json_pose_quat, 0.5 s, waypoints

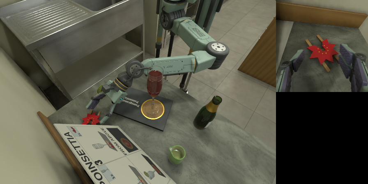R 894 20 904, 80 -24 -55, -19 -97 15, 74. Base. Camera 1016 352 1434, -47 -38 -80, -59 80 -4
{"arm": {"position": [0.894, 0.020, 0.904], "rotation": [0.112, 0.879, -0.050, 0.460], "gripper": 0.074}, "base": [0.000, 0.000, 0.000]}

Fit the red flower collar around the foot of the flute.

{"arm": {"position": [0.898, 0.019, 0.888], "rotation": [0.112, 0.879, -0.052, 0.461]}}
